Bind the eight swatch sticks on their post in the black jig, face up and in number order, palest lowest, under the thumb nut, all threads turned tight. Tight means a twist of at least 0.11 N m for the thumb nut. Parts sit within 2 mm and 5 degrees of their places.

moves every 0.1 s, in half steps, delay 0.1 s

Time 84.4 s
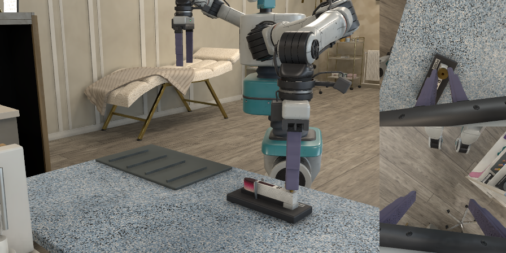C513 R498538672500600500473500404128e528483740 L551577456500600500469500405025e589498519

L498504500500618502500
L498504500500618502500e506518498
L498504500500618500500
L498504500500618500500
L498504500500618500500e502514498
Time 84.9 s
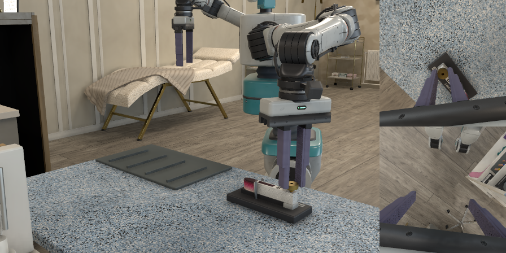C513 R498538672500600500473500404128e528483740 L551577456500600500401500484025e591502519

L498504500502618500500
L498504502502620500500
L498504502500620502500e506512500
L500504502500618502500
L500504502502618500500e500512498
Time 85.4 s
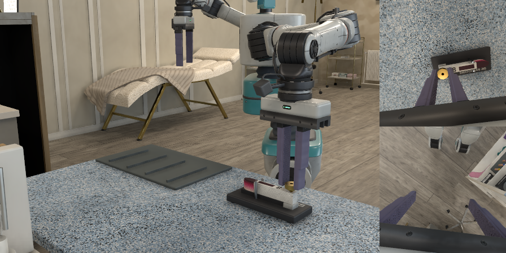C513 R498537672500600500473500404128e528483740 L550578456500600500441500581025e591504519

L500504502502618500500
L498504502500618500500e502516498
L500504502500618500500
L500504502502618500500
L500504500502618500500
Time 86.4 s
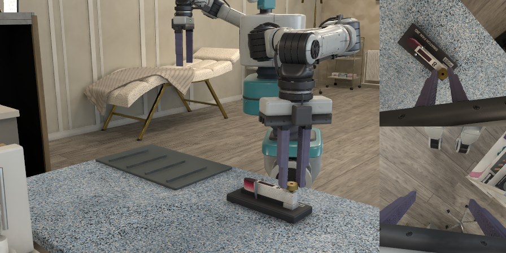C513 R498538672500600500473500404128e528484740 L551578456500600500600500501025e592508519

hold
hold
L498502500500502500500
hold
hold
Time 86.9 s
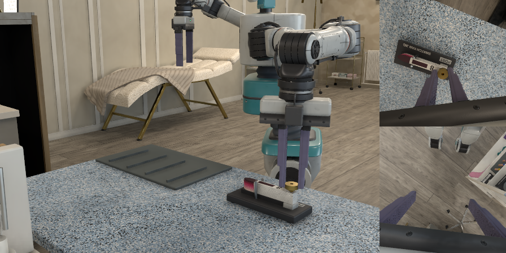C513 R498538672500600500473500404128e528483740 L551578456500600500596500471025e592509519

L500504500500500500510
hold
hold
hold
L500498500500492500500
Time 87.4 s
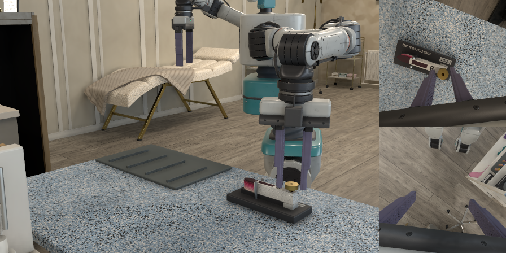C513 R498538672500600500473500404128e528483740 L551578456500600500595500470035e592509519

L500498500500452500500
L500500500500412500500
L498502500500392500500e500500500
L500502500500388500500
L500502500502388500500
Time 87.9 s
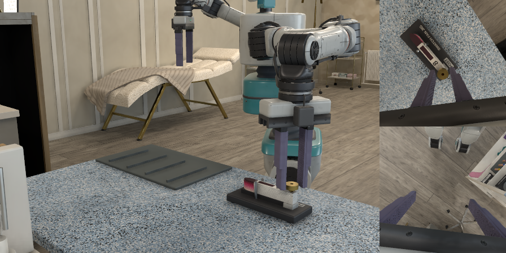C513 R498537672500600500473500404128e528483740 L550578456500600500594500535035e592508519

L500500500502388500500
L500500500500388500500e500498500
L500500500500386500500
L500500500500386500500
L500502500500388500500e500496500
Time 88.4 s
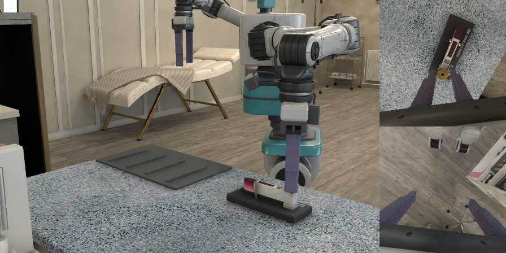C513 R498538672500600500473500404128e528483740 L551578456500600501515499599035e592507519

L500502500500388500500
L500500500500388500500
L500500500500388500500
L500500500500388500500e500496500
L500500500500388498500
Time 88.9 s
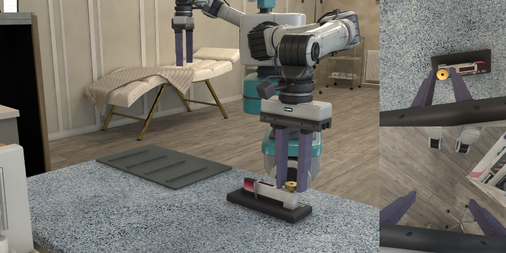C513 R498538672500600500473500404128e528483740 L551579456500600500422499562035e591504519

L500502500500388500500
L500502500500388500500
L500500500500386500500e498494500
L498500500500386500500
L498500500500388500500
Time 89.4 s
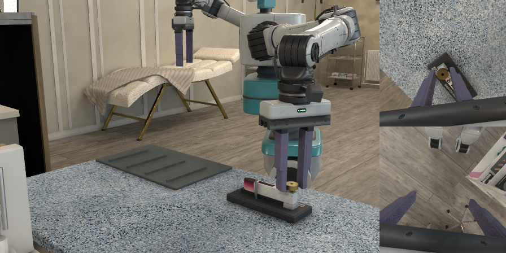C513 R498538672500600500473500404128e528483740 L550579456500600500408500462035e591502519

L500500500500388500500e496488500
L500502500500388500500
L500502500500388500500
L500500500502388500500e492488499
L500500500502388500500
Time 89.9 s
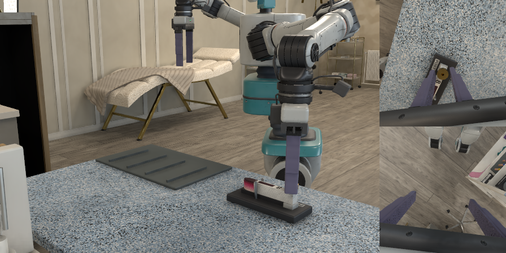C513 R498538672500600500473500404128e528483740 L550579456500600500487500401035e590498519

L500502500500396500500
L500500500500434500500e498494500
L502500500500476500500
hold
L500500500
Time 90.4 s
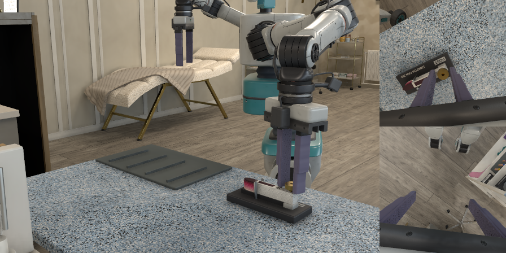C513 R498537672500600500473500404128e528483740 L551579456500600500547500412035e588496519

L500500500500500500488
L500500500
hold
hold
L500500500500508500500
L500500500500548500500
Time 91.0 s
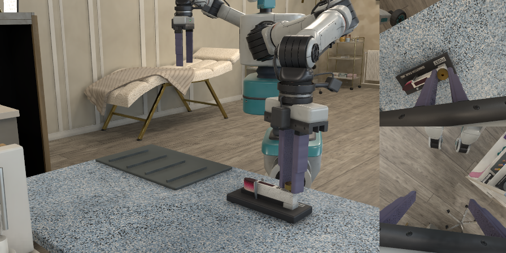C513 R498538672500600500473500404128e528483740 L551579456500600500546500411025e588496519

L500500500500590500500
L500500500500610500500e506518498
L500500500500612500500
L500500500500612500500
L500500500500614500500e506514500
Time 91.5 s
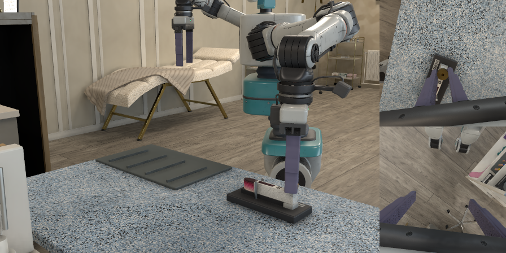C513 R498538672500600500473500404128e528483740 L551579456500600501462501407025e589499519

L500500498500614502500
L500500498500612502500
L500500498498612502500e508516501
L500500498498614500500
L500500500500614500500
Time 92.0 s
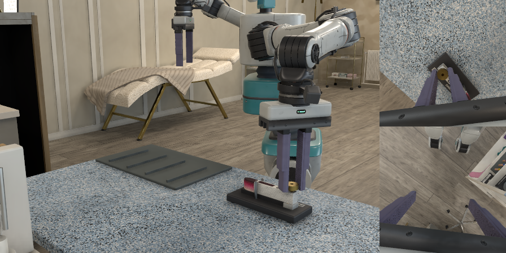C513 R498538672500600500473500404128e528483740 L551579456500600500401500488025e591503519

L500500500500612500500
L500500500500612502500e504510500
L500500500500614502500
L498500500500614500500e502512500
L498500500500612500500
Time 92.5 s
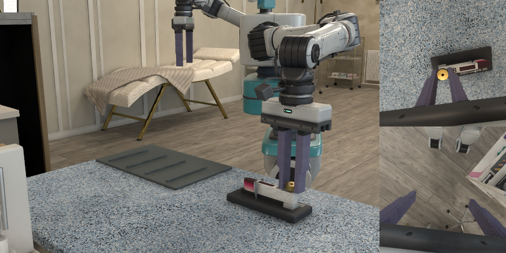C513 R498538672500600500473500404128e528483740 L551579456500600500441500581025e591505519

L498500500500612500500
L498500500500612502500e502508500
L498500500500614502500
L498500500500614500500
L498500500500614500500e500508500
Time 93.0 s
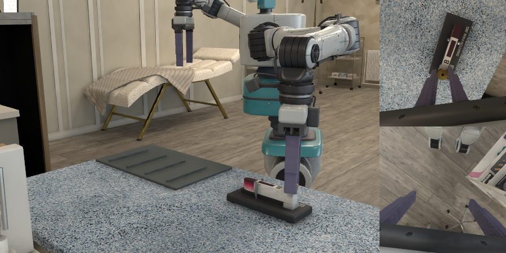C513 R498538672500600500473500404128e528483740 L551579456500600500542500591025e592507519

L498500500500612500500
L498500500500612502500
L498500500500614502500e502506500
L498500500500614502500
L498500500500604500500
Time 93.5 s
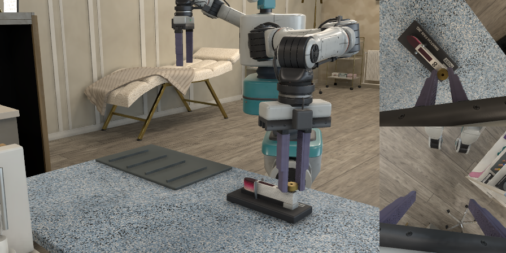C513 R498537672500600500474500404128e528483740 L551579456500600500600500508025e592509519

L498500500500566500500e500506500
hold
hold
hold
L500500500500500502510
hold
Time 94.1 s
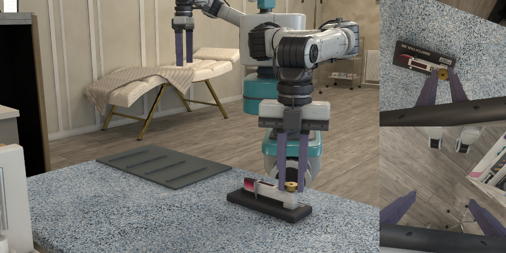C513 R498538672500600500473500404128e528483740 L550579456500600500595500469025e591510518

hold
hold
hold
L500500500
L500500500500474500500
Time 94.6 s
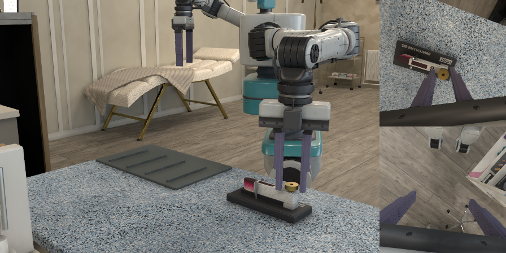C513 R498538672500600500473500404128e528483740 L550579456500600500595501468035e592510519

L500500500500430498500
L500500500500398498500e498496500
L500500500500388500500
L502500500500388500500
L502500500500388500500e502500500
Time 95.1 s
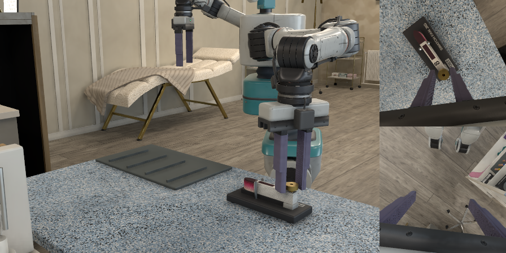C513 R498538672500600500473500404128e528483740 L550579456500600500590500543035e591509518

L500498500500388500500
L500500500500388500500
L500500500500388500500
L500498500500388500500e500498500
L500500500500388500500
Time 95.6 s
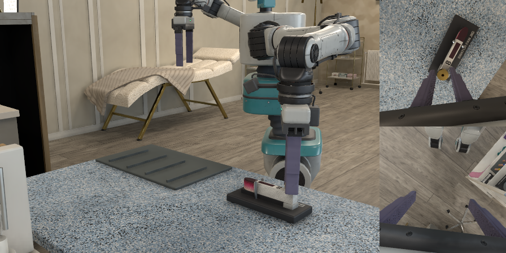C513 R498538672500600500473500404128e528483740 L550579456500600501507499600035e591507519

L500500500500386500500
L500500500500386500500
L500500500500388500500e498492500
L500500500500388500500
L500498500500388500500e500496500
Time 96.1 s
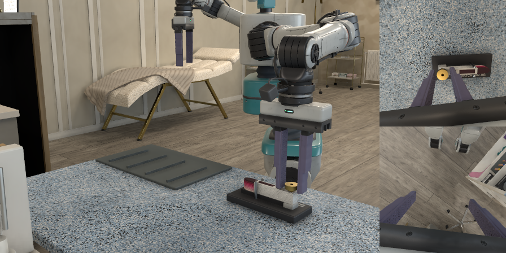C513 R498538672500600500473500404128e528483740 L550579456500600500417499555035e591505519

L500498500500388498500
L500500500500388500500
L500502500500388500500
L500500500500388500500e498494500
L498500500500388500500
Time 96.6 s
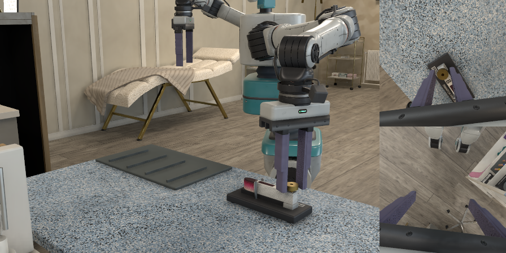C513 R498538672500600500473500404128e528483740 L551579456500600500411500455035e591502519

L500500500500388500500
L502498500500386500500
L500498500500386500500e494486500
L500500500502388500500
L500500500502388500500
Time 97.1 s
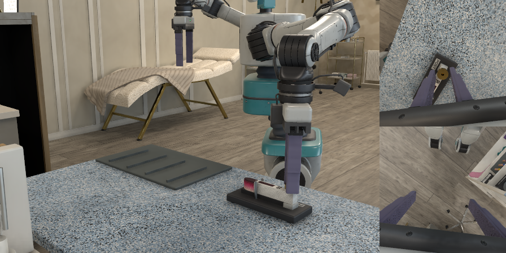C513 R498538672500600500473500404128e528483740 L550579456500600500496500400035e590499519

L500500500500414500500e496490500
L500500500500458500500
hold
hold
hold
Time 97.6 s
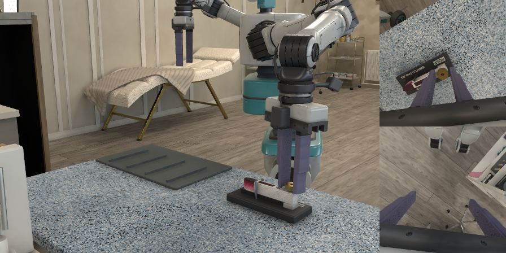C513 R498538672500600500473500404128e528483740 L550579456500600500545500411035e588497519

L500500500500500500487
hold
hold
hold
L500500500500526500500
L500500502500570500500
